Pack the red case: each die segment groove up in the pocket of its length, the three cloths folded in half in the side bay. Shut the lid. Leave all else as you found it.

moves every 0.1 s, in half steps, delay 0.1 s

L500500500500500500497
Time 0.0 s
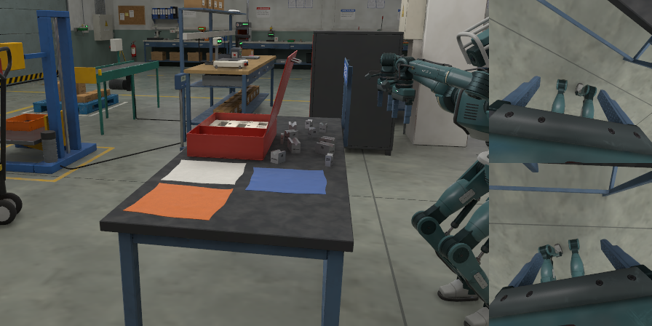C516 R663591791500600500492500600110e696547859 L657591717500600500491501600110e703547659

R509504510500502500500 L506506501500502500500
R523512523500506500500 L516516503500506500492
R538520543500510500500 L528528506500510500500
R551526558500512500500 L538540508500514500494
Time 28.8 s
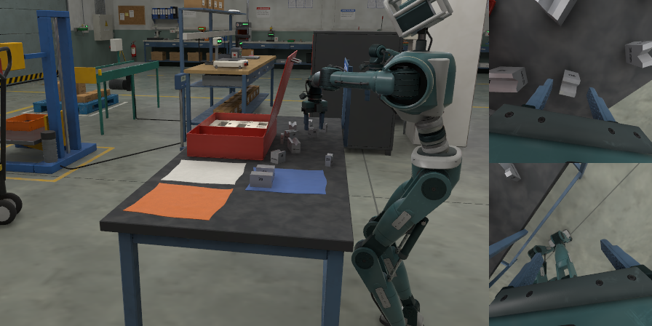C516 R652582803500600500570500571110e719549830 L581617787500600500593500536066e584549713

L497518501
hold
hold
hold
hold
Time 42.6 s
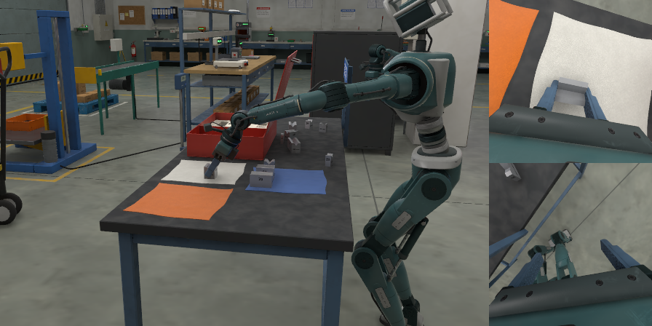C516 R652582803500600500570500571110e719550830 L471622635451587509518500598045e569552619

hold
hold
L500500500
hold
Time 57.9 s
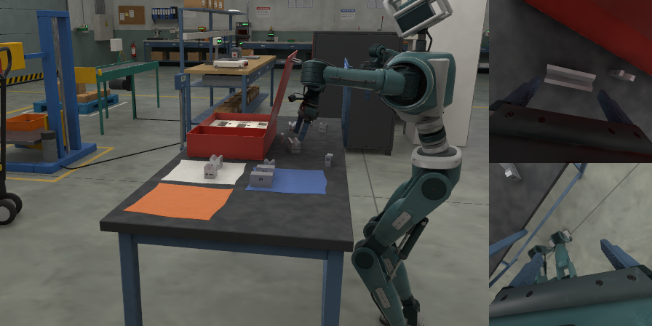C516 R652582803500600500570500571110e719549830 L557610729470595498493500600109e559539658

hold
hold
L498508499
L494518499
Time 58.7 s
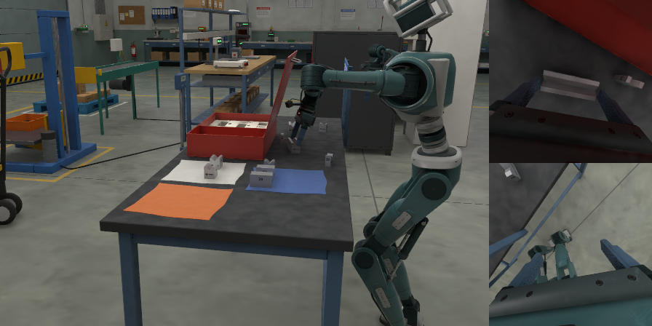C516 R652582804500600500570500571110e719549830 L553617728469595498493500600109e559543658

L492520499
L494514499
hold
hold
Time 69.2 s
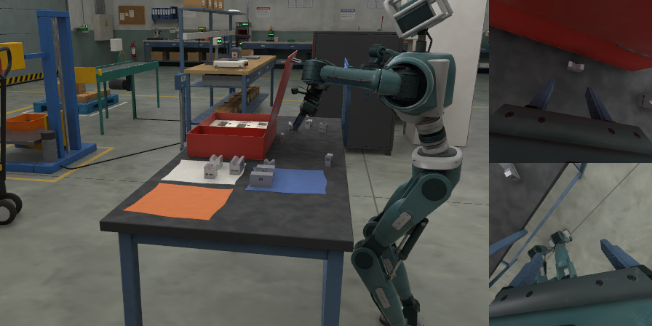C516 R652582804500600500570500571110e719550830 L555607753453588505511500599060e563540680

L446546509
L466538502
L478530499
L489518500
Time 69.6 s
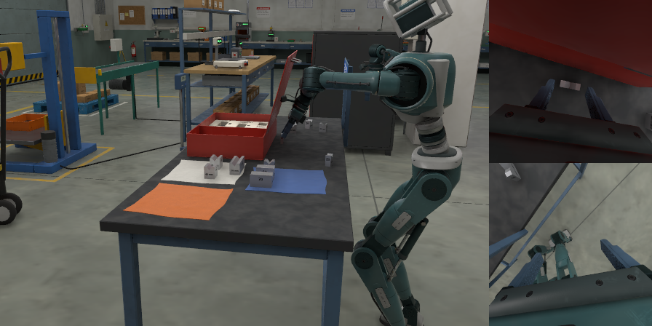C516 R652582804500600500570500571110e719550830 L544616757453588505511500599060e563546682

hold
hold
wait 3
L498498499
hold
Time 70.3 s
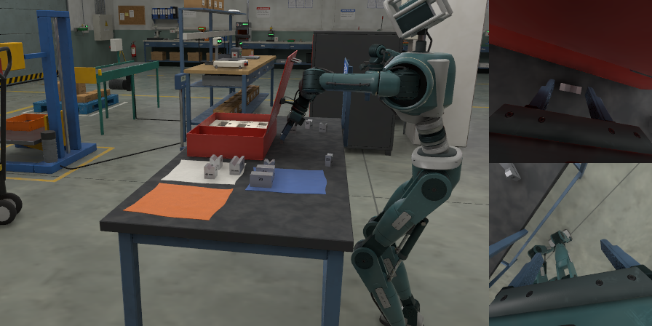C516 R652582804500600500570500571110e719550830 L542618757453588505511500599060e563548682

hold
hold
L500500500500500500460
L500500500500500500460
L500500500500500500460
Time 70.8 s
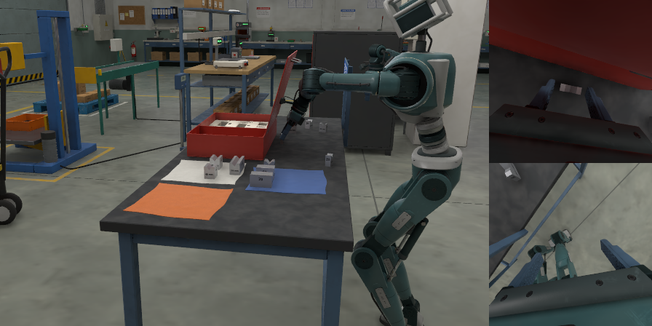C516 R652582804500600500570500571110e719550830 L542618757453588505511500599055e563548682

L500500500500500500460
L500500500500500500460
hold
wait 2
L513484499
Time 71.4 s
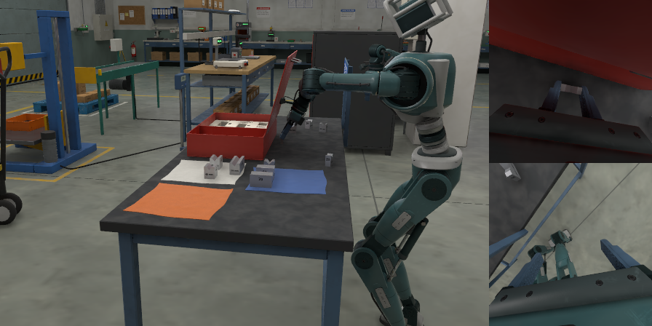C516 R652582804500600500570500571110e719550830 L542618757453588505511500599035e563548682

L530464496e499474497
L546442490e499456493
L558432482500502500500
L554444472500514500500
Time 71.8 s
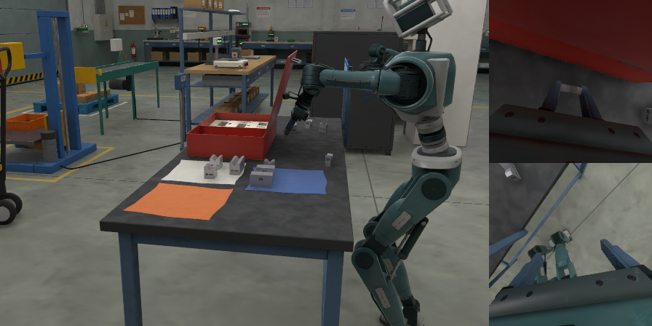C516 R652581804500600500570500571110e719549830 L548611756453588506511500599035e563543681

L546458466500526500500
L538470460498534499500
L537476455498536499500
L538478454500534500500
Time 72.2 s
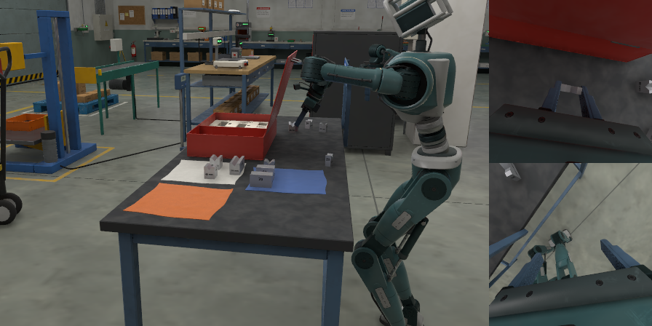C516 R652582803500600500570500571110e719550830 L558602749455588513527500596035e561536672

L536478453500534500500e496480435
L532478453500536500500e500482432
L528480451500536500500e503488429
L521484457499534502500e504492432
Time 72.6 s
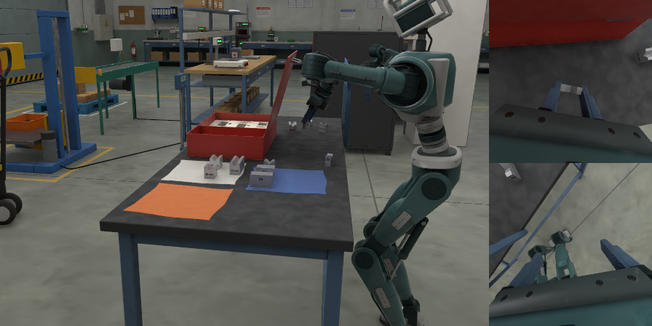C516 R652582804500600500570500571110e719549830 L566597739460588525551500586035e560533657

L515488465499534502500e507496440
L512490468498534499500e510496439
L510490467498536499500
L508490467500536500500
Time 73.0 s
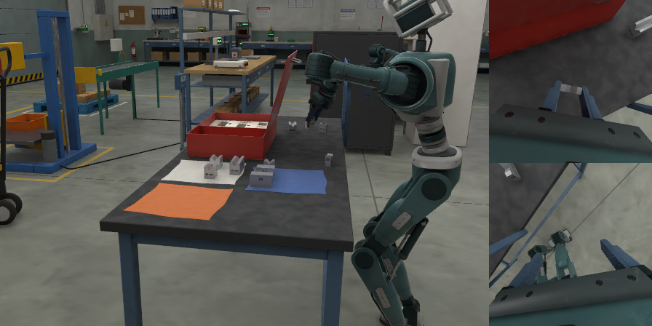C516 R652582804500600500570500571110e719550830 L570594731467588534572500570035e562531643

L507490466500536500500
L507490466500534500500
L507490466500534500500
L507492464500536500500
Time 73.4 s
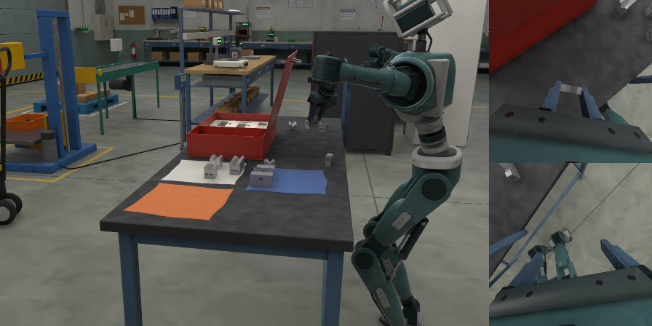C516 R652582804500600500570500571110e719550830 L572592723477588541587500549035e566533629

L507490464499536502500
L507490464499536502500
L507492464500536500500
L507492464500534500500e530506452
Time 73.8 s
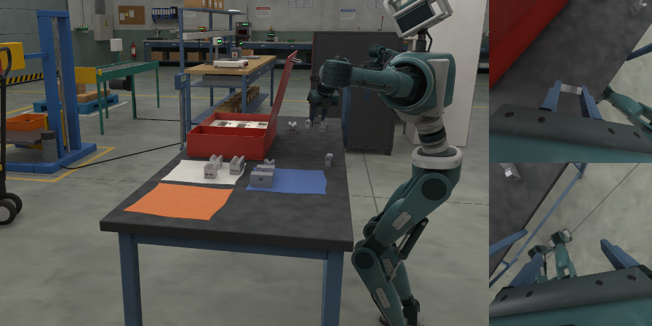C516 R652582804500600500570500571110e719550830 L573590716488588546597500524035e571535616

L507492464500534500500
L509492465499536502500
L507492464499536502500
L508490462500536500500
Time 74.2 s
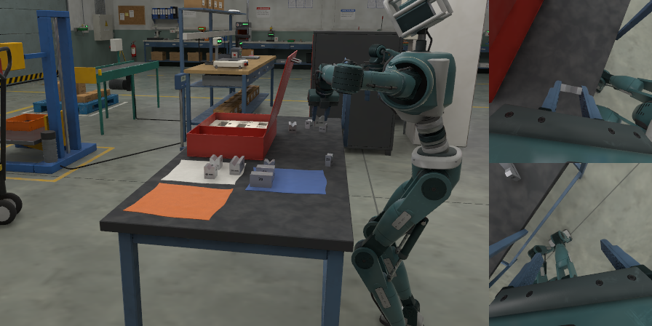C516 R652582804500600500570500571110e719549830 L575589709499588547600500502035e578537607

L508490462500536500500
L508490462499536502500
L508492462497534501500
L505494469498528499500
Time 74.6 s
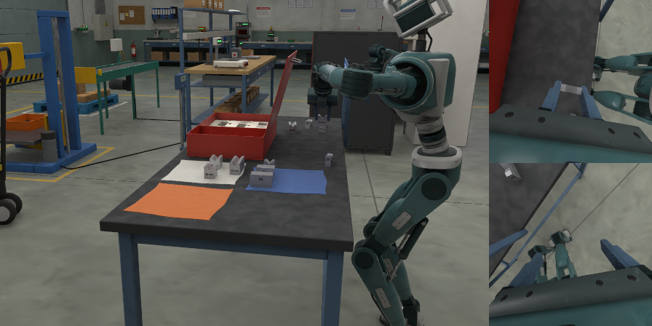C516 R652582803500600500570500571110e719550830 L577586700513588546596500473035e583540601

L503496479500520500500
L502498490500510500500
L502498496
hold
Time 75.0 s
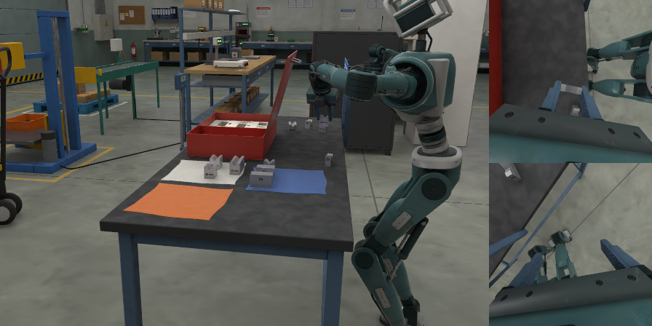C516 R652582803500600500570500571110e719550830 L578585695520588543591500458035e585541599

hold
hold
B499503500
B498507500
B497510500
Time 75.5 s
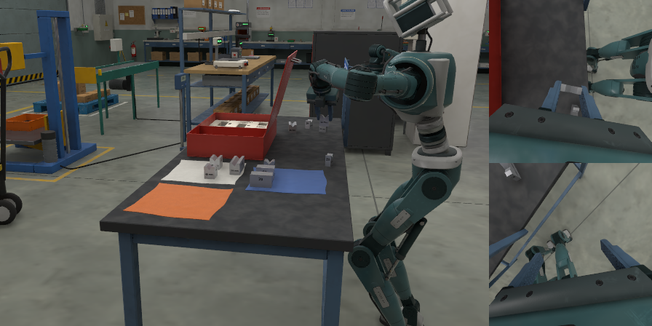C516 R652582803500600500570500571110e719549829 L578585695520588543591500458035e585541598

B496513500
B495517500
B495521500
B494523500
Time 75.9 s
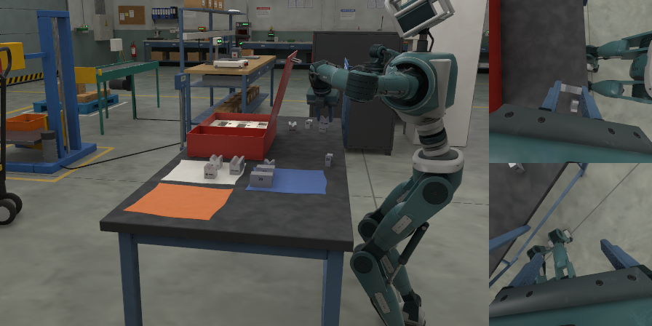C516 R651582797500600500570500571110e719549824 L577585688520588543591500458035e584541593

B493526500
B493528500
B492531500
B491533500
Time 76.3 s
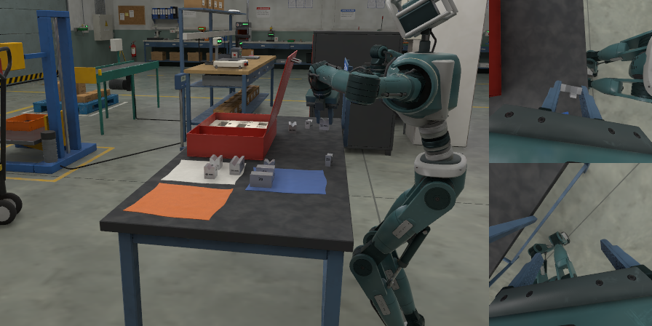C516 R649582785500600500570500571110e716550813 L574585676520588543591500458035e582541582

B491535500
B491536501
B490537501
B489538500
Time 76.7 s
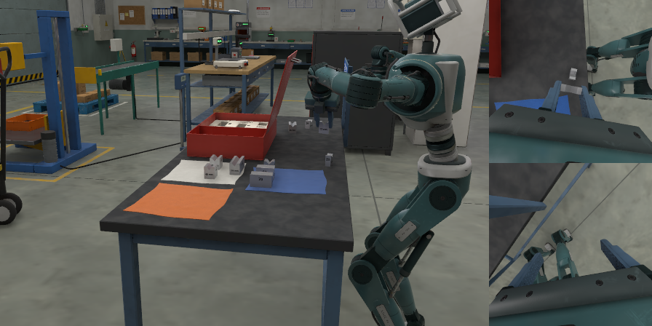C516 R646582770500600500570500571110e714550798 L572585661520588543591500459035e579541567

B489540500
B490540500
B490540500
B490539500
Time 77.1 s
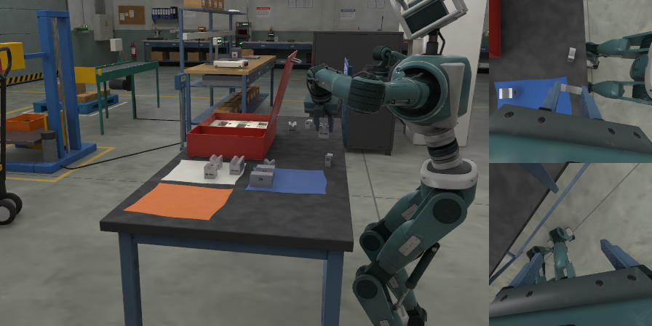C516 R643582752500600500570500571110e711550781 L569585644520588543591500459035e577541549

B489539500
B490538500
B490537500
B491536500
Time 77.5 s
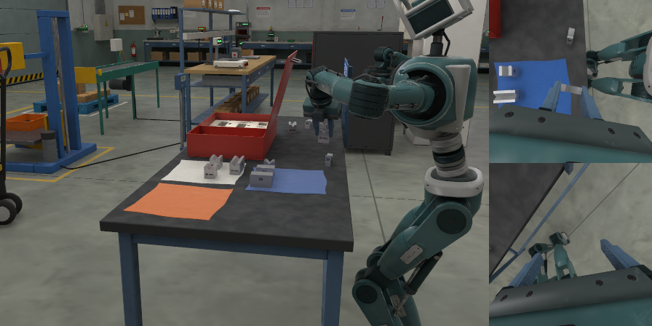C516 R640582735500600500570500571110e708549764 L566585627520588543591500459035e574541532

B491534500
B491532500
B492529500
B493527500
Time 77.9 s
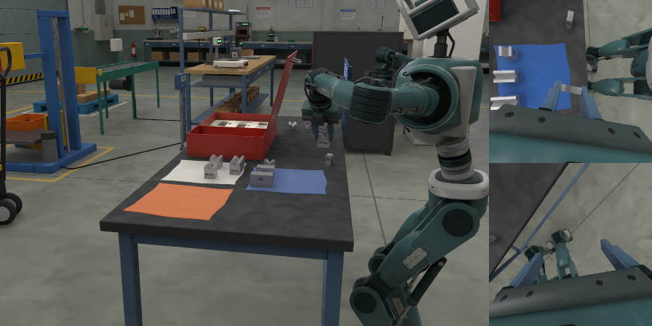C516 R638582721500600500570500571110e705549749 L563585612520588543591500459035e571541517

B494524501
B494522501
B495519500
B496515499
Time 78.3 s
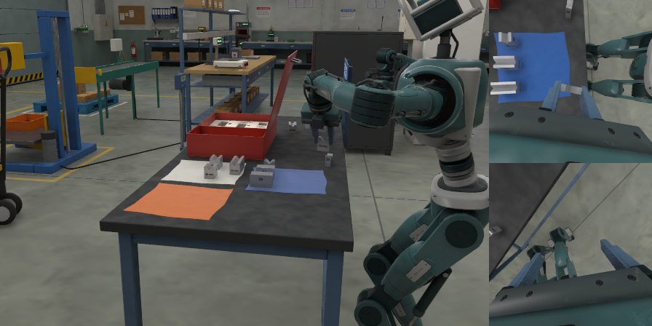C516 R636582711500600500570500571110e703549738 L562585603520588543591500459035e569541506

B497512500
B498508500
B499505500
hold
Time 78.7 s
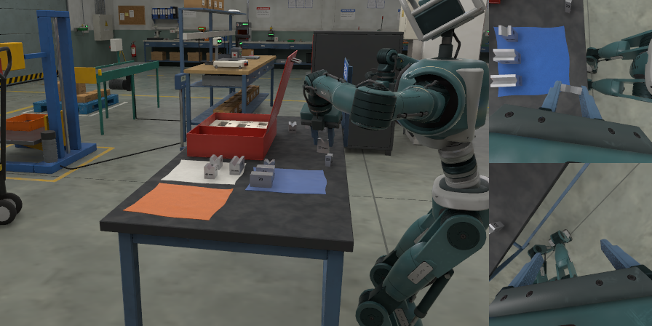C516 R635581706500600500570500571110e702549732 L561585597520588543591500459035e568541501

hold
R483506490500496500496
R462514477500492500489
R442520463500490500500
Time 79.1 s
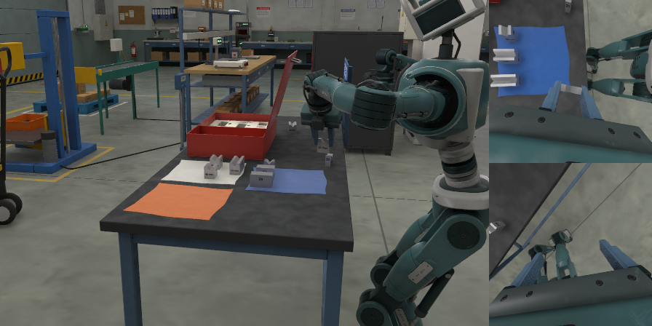C516 R632582704500600500569500573102e700548733 L561585597520588543591500459035e568541501

R426524454500488500492
R420528449500484500500
R416530447500484500493
R416528447499484502500e378456503
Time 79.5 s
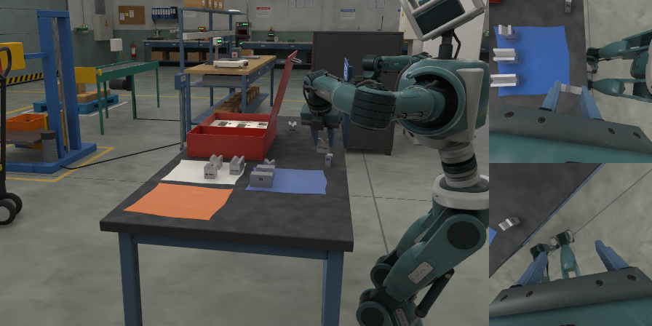C516 R619587695501600500562499578091e681537738 L560585597520588543591500459035e568541501

R417528450501484503492e380460490
R417528450501484503500
R417528450499484502493
R417528450499484502500
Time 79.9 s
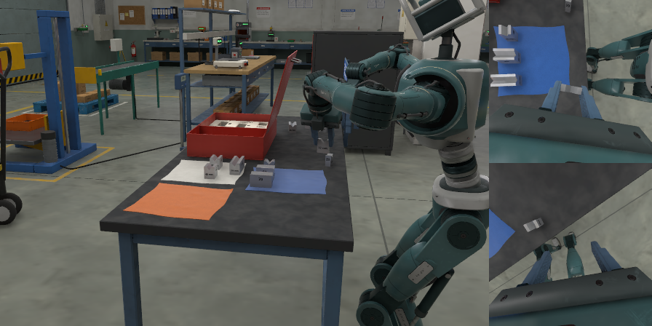C516 R602593684501600501553499585076e655529737 L560585597520588543591500459035e568541501

R419526451499484502496
R433522459499488502500
R452516470499492502500
R476508485
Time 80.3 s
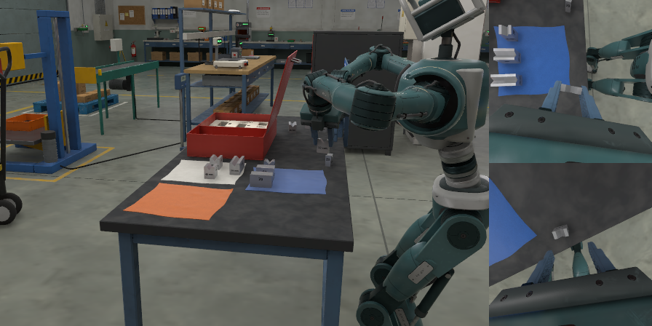C516 R586599674501600500543500590065e634529730 L560585597520588543591500459035e568541501

R491502496
hold
hold
R497514501
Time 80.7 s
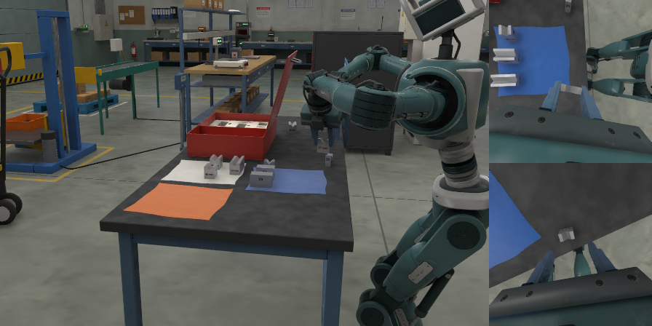C516 R583600672500600500542500591065e631530728 L560585597520588543591500459035e568541501

R493532501e489508495
R488554501
R485564500
R487562501
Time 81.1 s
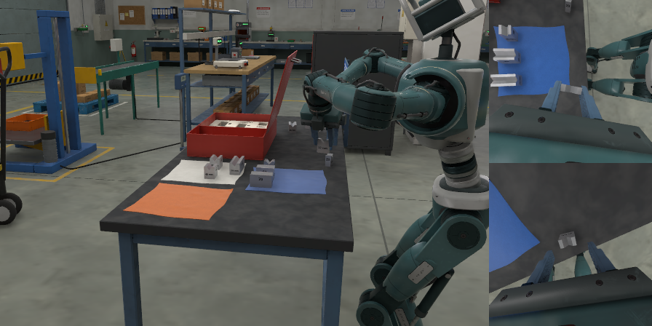C516 R581607672500600500542500591065e629532728 L560585597520588543591500459035e568541501

R489548500502502501500
R493534501
R496524500
R497514501
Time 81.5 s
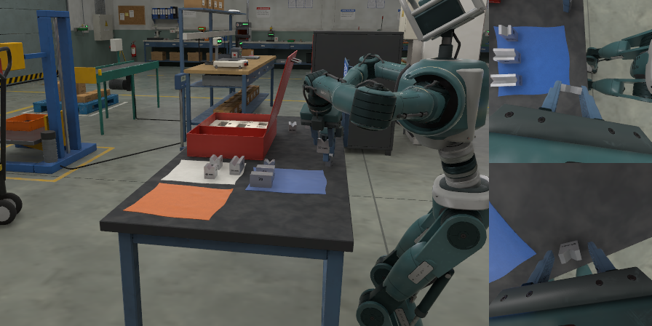C516 R579618672500600500543500590065e625538726 L560585597520588543591500459035e568541501

hold
hold
R500498500500500500460
R500498500500500500460
